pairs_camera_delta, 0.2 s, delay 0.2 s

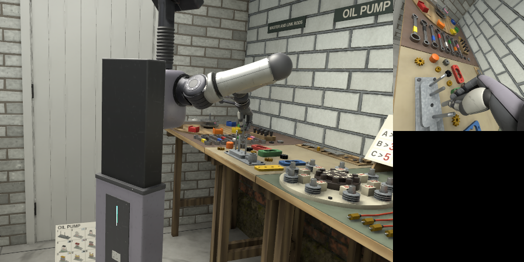R 207 -12 1508, -5 98 17, 53 -11 84, 1, tips 13 31 105, 18 43 105, 4 47 105, -10 39 103. Base. Camera 1203, 6 -99 -16

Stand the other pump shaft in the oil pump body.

position x=+2 y=+1 z=+2 rotation rx=-0.1 ry=+0.0 rz=+0.2 grip=-1 thumb thumb_x=+1 thumb_y=+7 thumb_z=-2 index index_x=+0 index_y=-4 index_z=-2 middle middle_x=+0 middle_y=-3 middle_z=-2 ring ring_x=+0 ring_y=+0 ring_z=+0 | base forward=+2 left=+0 turn_left=+0.0
